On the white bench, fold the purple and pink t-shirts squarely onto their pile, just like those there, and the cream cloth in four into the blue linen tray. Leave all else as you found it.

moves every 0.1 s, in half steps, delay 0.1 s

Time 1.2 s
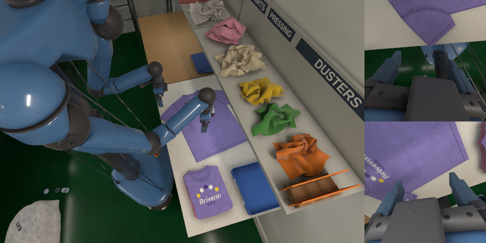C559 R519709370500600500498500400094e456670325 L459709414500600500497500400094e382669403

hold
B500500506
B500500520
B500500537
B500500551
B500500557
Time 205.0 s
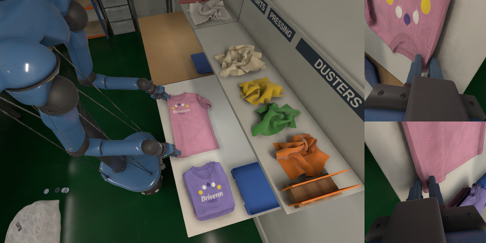C559 R484748341558580513579440514018e372682329 L465748446559580513422560485018e353683436

R473458493500500502500 L473458493500500502500
R480452497498500508507 L484452498499500506506
R506456501496500516500 L509452506497500514500
R532462506495498521505 L536454513495500519511
R553470509494498523500 L559460521495498521500
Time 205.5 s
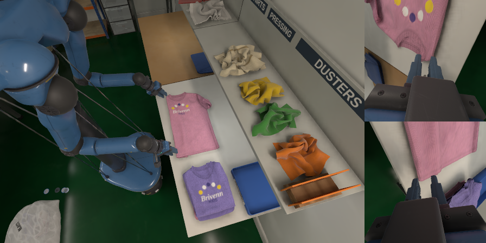C559 R478738340555583512581444515025e369681329 L460738445556582512419557485018e350682436

R563474514494498523504 L572464524495498521512
R565478514494498525500 L576470525495498521500
R563482514494500525504 L574478525495498521506
R559490513495500521500 L571488522496500517500
R556496514495498521500 L568494515497500512506
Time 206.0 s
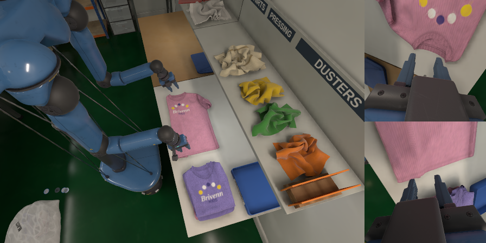C559 R494730343535593508591464519038e397687331 L478728450538592509410539481039e380687437

R556500514495500521500 L567498511498500508500
R559502513495500519505 L570498509499500506507
R561506513495500519500 L573498506499500506500
R561510513495500519500 L573498504499500506505
R556512514496500517500 L569498503499500506500
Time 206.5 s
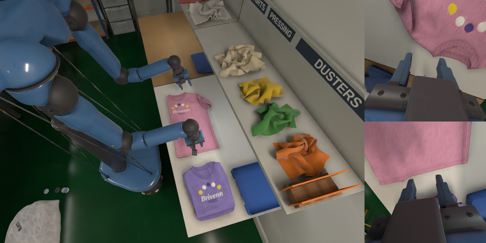C559 R510730346516599503597484520043e425685334 L497727454529596507407530480053e405684440

R549514512496500516503 L562500501499500506500
R539512510499500512500 L548498499
R528510505500500508500 L533498498500500502500
R512504501 L517498498
R502500500 L504496499500500500503
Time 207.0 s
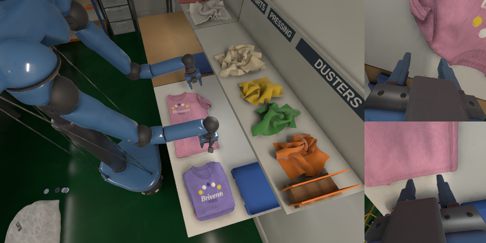C559 R524735350499600501598501521046e446677337 L515727454523597505405524480058e422678442

L498498500
hold
hold
hold
hold
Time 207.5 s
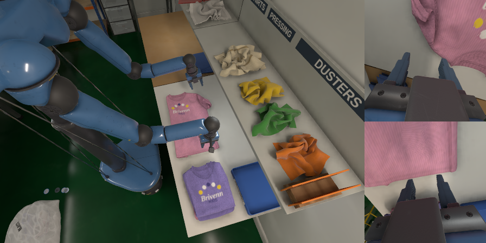C559 R525735350499600500598501521046e446676338 L515727454523597505405524480061e423677442

hold
R500498500
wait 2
R500504500 L500504500
R500518500e500518500 L500518500e498518500
R500534500e500536500 L500534500e498536500
